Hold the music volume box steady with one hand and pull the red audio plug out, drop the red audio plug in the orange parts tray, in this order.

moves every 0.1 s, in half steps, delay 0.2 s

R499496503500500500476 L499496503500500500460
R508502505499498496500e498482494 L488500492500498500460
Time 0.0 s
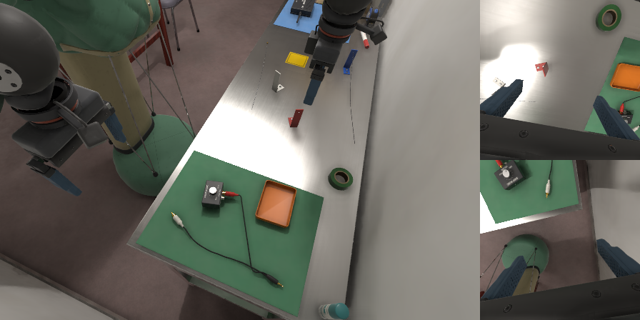C557 R445599306500600500462500407110e332596289 L553602366500600500462500407110e559562492

R521510509497496491500e491468493 L474506476501496502460
R536520512496494482500e486454492 L453514454501494504460
R552528515493492475500e486452492 L438520436500490506464
R559534516493490470500e494470496 L428524427500490506500
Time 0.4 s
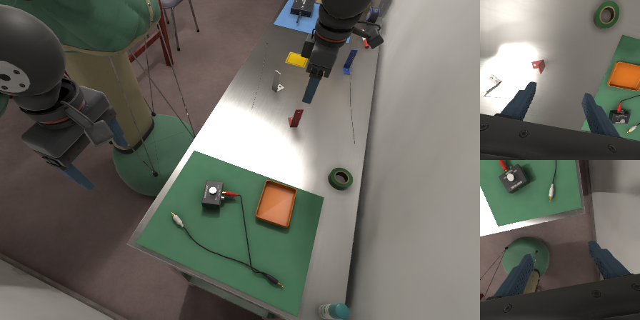C557 R448601307504600499464500407086e331594289 L550603362499600501464500407068e559562489

R563536519493488470500e499494498 L426524423501490508500
R560536518493488470500e505514502 L427526425501490508500
R562536517491490469500e511534507 L427528425500488506500
R560538518491490469500e508544510 L429530428502488506500
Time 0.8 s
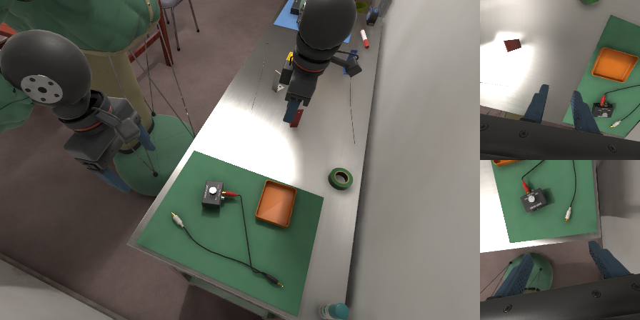C557 R460608310523597495471502404086e329589288 L536608346493600502471500404036e554566474

R560536518493490469500 L429530428500490506500
R559536516493488469500 L429536428500490506500
R559538514493488470500 L430540432500488506500
R552538513492490473500 L436538438500490506500
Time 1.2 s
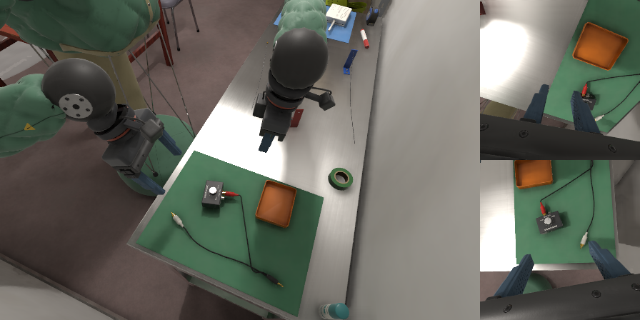C557 R473617313543590492479502402086e330596290 L521616330488599502479500402036e546570457

R545534511493492475500 L444536446500492506500
R536526510494494479500 L455532459500494504500
R527518509496494484500 L468524471499494503500
R515510507498496490500 L482514485
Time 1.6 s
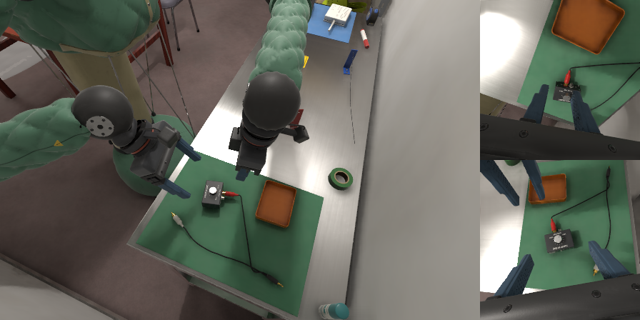C557 R483625314559580492486500401086e331605293 L509624318484599503486500401036e536575443

hold
hold
L499496503
hold
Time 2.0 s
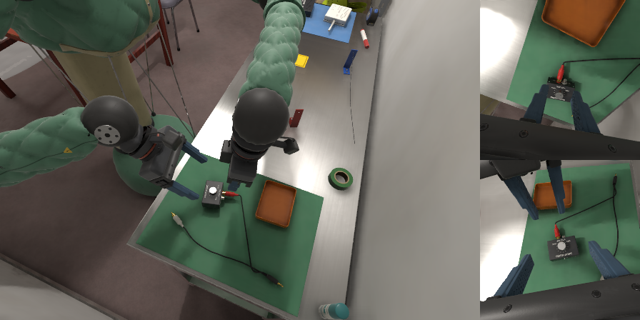C557 R486627315564577492488500401086e331610295 L505627314483599502487500401036e533578439

hold
R499496503
R500494504 L498494505
hold
R497494503 L500494504
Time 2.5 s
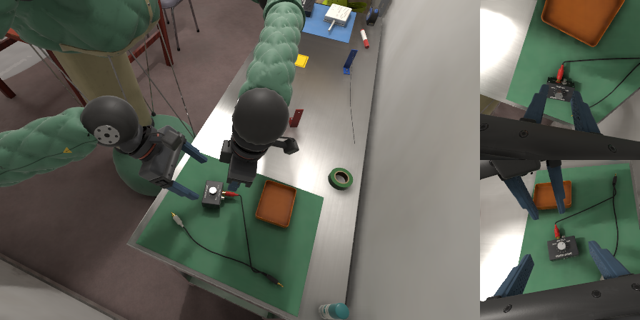C557 R486627315564577492488500401086e331610295 L505627314483599502487500401036e533578439

hold
hold
R509518501 L496520501
R517542500 L496544501
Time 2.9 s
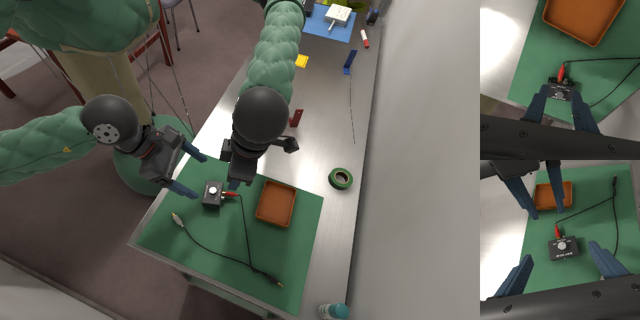C557 R486627315564577492488500401086e331610295 L505627315483599502487500401036e533578439

R525562497 L496566501
R525568497 L496572501500498500500
R523564500 L493566503
R518548502 L493552505e481538488
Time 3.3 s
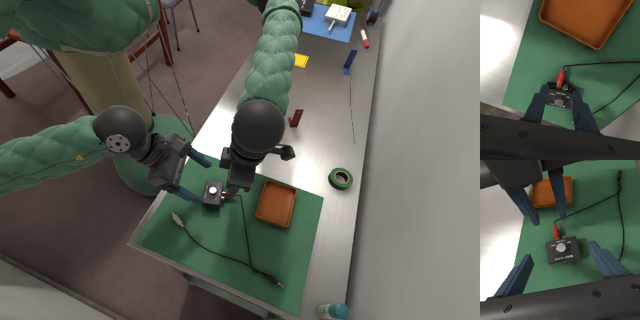C557 R489635315564577492488500401086e333613296 L505635314483599502487500401036e532582439

R511530502 L495532504500500500500
R507518502 L497522503
R503508501
L499500503
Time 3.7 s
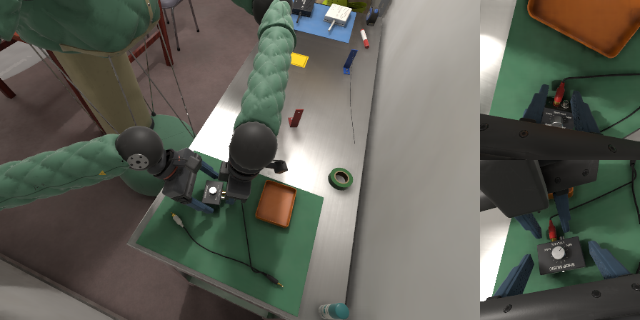C557 R494646314564577492488500401086e336620298 L504648315483598502488500401036e530588439

hold
hold
R499498503500500500460 L499496503500500500464
R499498503500500500460
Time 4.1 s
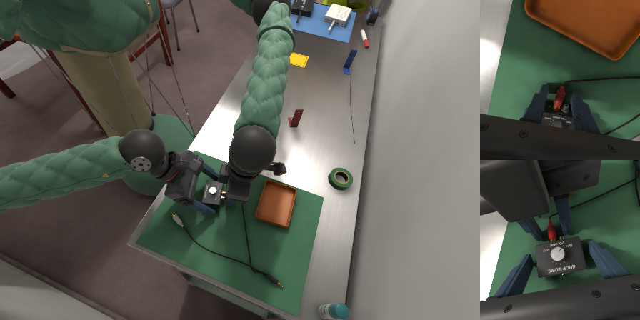C557 R494648314564577492488500401086e336621299 L504649314483598502488500401036e530589439

R499496503500500500460
R499496503500500500460
R499496503500500500490
R499496503500500500490
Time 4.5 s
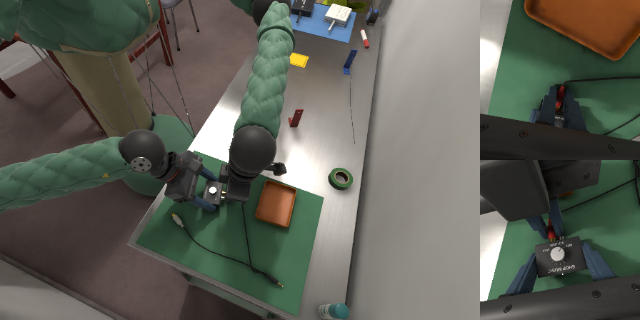C557 R494648314564577492488500401064e336621299 L504649314483598502488500401011e530589439

R499496503500500500490
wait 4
L505496502
L513496501
L520496501
L525496499
L530496500
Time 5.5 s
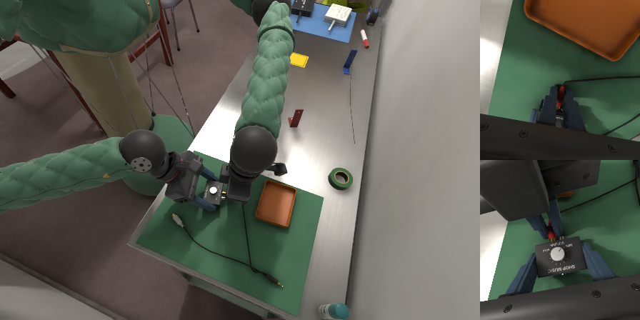C557 R495648314564576492488500401064e336621299 L504649314482598502488500401011e530589439

L532496501
L522496501
L517494500
L513488500
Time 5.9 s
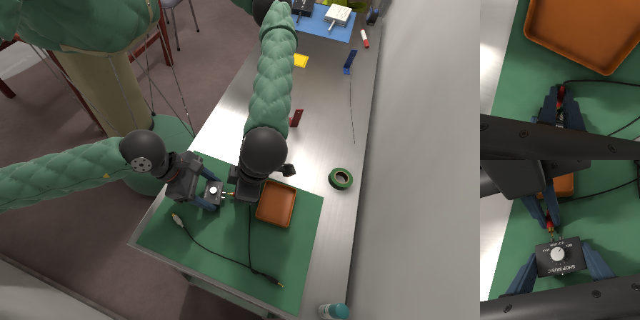C557 R494648314564577492488500401064e336621299 L509649314482598502488500401011e530588439

L509478501
L505460502
L503442503
L515424499
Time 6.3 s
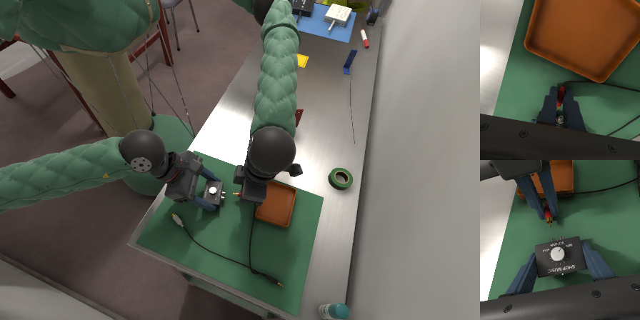C557 R494648314564577492488500401064e336621299 L512647313483598502488500401011e531587439

L531420497
L557446494
L579478490
L578512490
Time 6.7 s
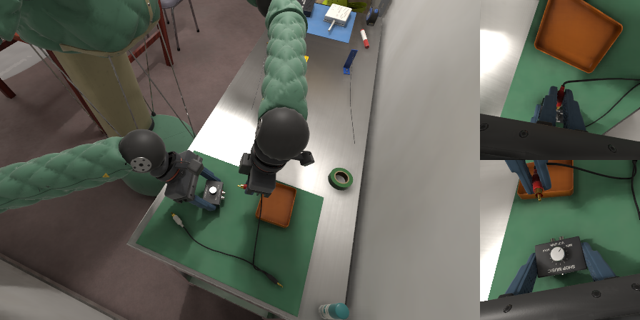C557 R494648314564577492488500401064e336621299 L516634313483598502488500401011e532579439

L559530491
L535536496
L522532501
L510518503
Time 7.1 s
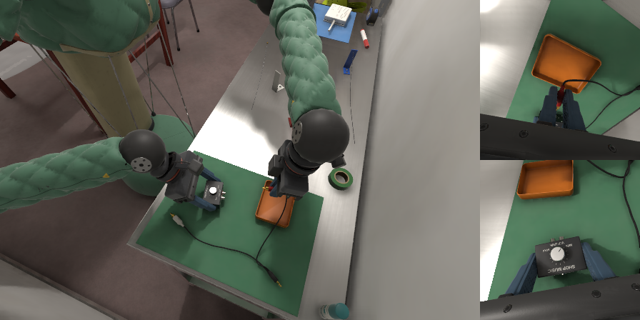C557 R494648314564577492488500401064e336621299 L531634310482598503488500401011e531577436

hold
hold
hold
hold
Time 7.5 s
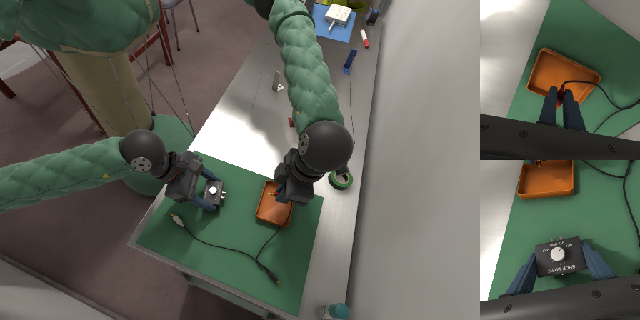C557 R494648314564577492488500401064e336621299 L534639310483598502488500401011e530579435

R499496503497500499521 L496512501
L496526500498502501500
R497496503500500500500 L494534500
L496528500
L496520501499500498500
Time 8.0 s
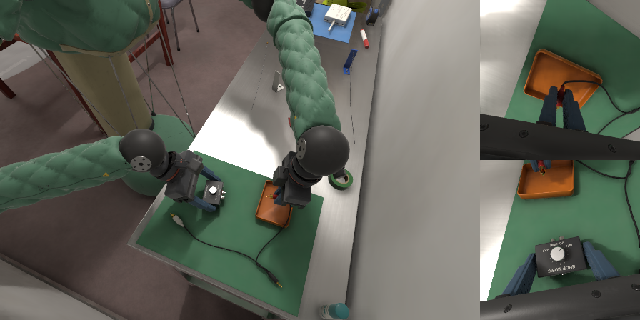C557 R494648314564576492488499401081e336621299 L533643309482598502488500401011e529581435

L496512501
L497504503
hold
hold
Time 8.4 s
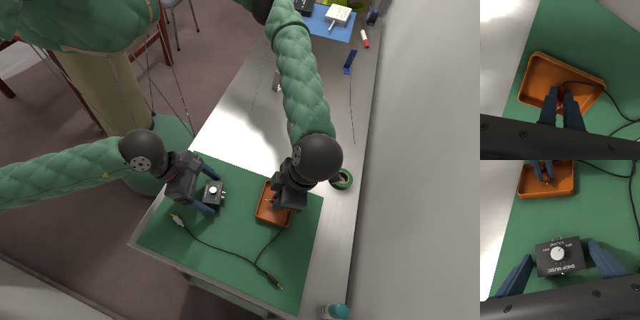C557 R494648314564577492488500401085e336621299 L533648309483599502487500401011e528583435

L499496503
L499496503500500500520
hold
hold
hold
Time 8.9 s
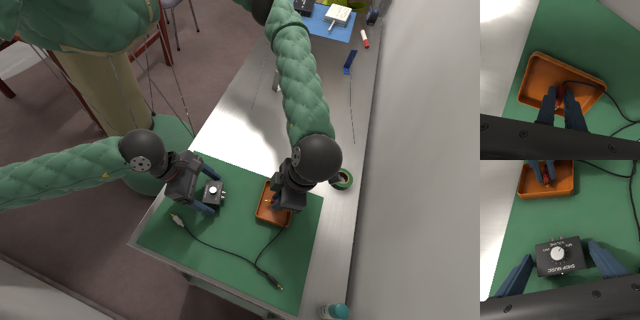C557 R494648314564577492488500401085e336621299 L533648309483599502487500401025e528583435

R498494501 L499492503
R493480503 L499476503
R486460503 L497452503
R477436506 L497426503e493478486
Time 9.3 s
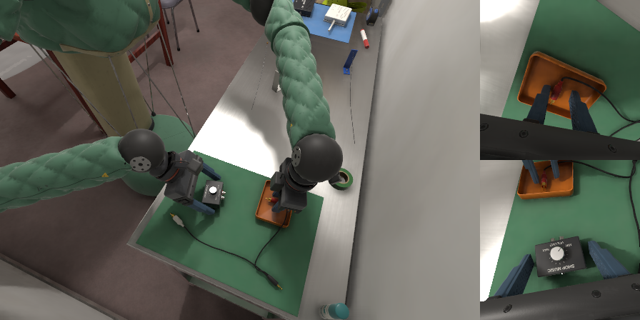C557 R494647314564577492488500401085e336621299 L533647309483599502487500401031e528583435

R470418507 L499408503e494466483
R470420507 L500406504
R476430505 L500416504
R482446504 L499436503
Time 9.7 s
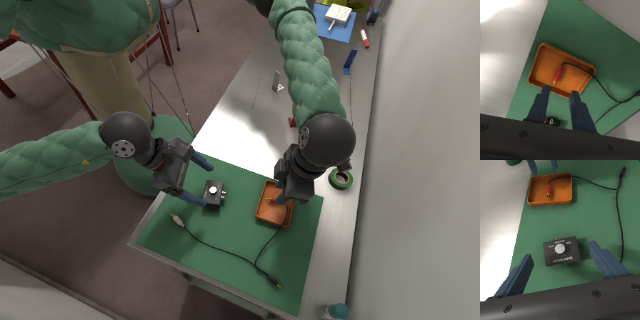C557 R489634314564576492488500401085e333613296 L533632309483599502487500401031e530578435

R486460503 L499456503
R493480503 L499476503
R497490503
hold
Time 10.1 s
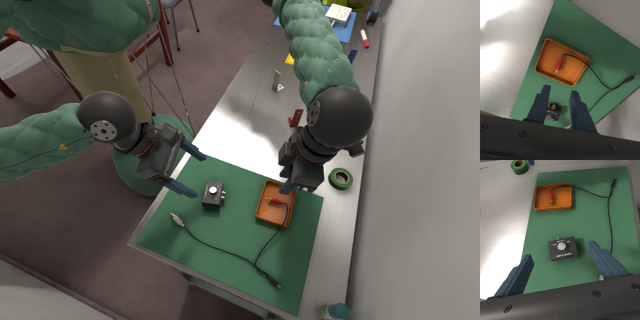C557 R486624315564577492488500401085e330608294 L533621309483599502487500401031e531571435

hold
hold
hold
hold
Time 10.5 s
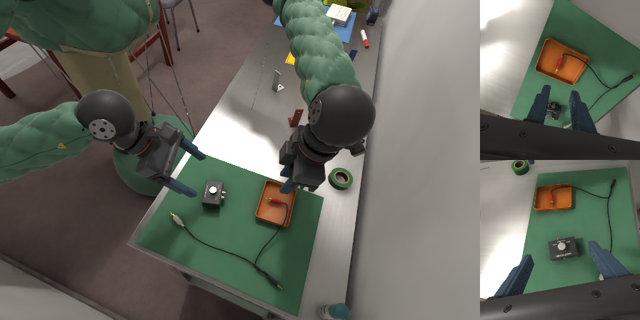C557 R486624315564577492488500401085e330607294 L533620309483599502487500401031e531570435

hold
hold
hold
hold
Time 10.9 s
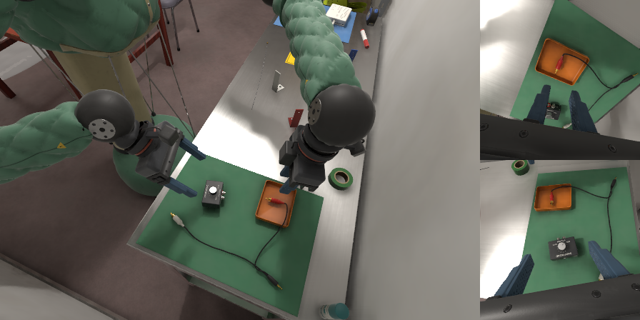C557 R486624315564577492488500401085e330607294 L533620309483599502487500401031e531570435

done
